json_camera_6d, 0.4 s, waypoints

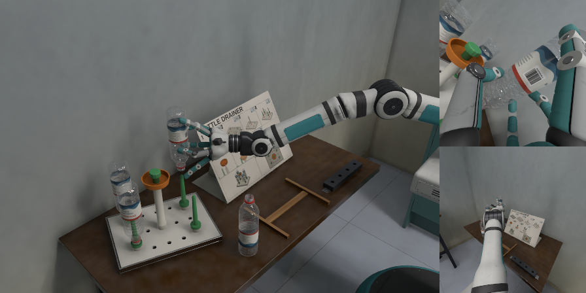R -119 -9 1315, -100 0 4, 3 -55 84, 62, tips 0 -38 146, 105 -34 135, 23 32 146, -23 31 146, -105 -34 136. Base. Camera 997, -2 -84 -54
{"arm": {"position": [-0.119, -0.009, 1.315], "rotation": [-0.026, -0.838, -0.545, 0.031, -0.545, 0.838], "gripper": 0.062, "thumb": [0.000, -0.038, 0.146], "index": [0.105, -0.034, 0.135], "middle": [0.023, 0.032, 0.146], "ring": [-0.023, 0.031, 0.146], "little": [-0.105, -0.034, 0.136]}, "base": [0.000, 0.000, 0.000]}

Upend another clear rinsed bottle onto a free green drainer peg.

{"arm": {"position": [-0.119, 0.011, 1.328], "rotation": [-0.026, -0.838, -0.545, 0.031, -0.545, 0.838], "gripper": 0.047, "thumb": [0.000, -0.036, 0.146], "index": [0.105, -0.034, 0.135], "middle": [0.023, 0.030, 0.146], "ring": [-0.023, 0.028, 0.146], "little": [-0.108, -0.035, 0.133]}, "base": [0.000, 0.000, 0.000]}
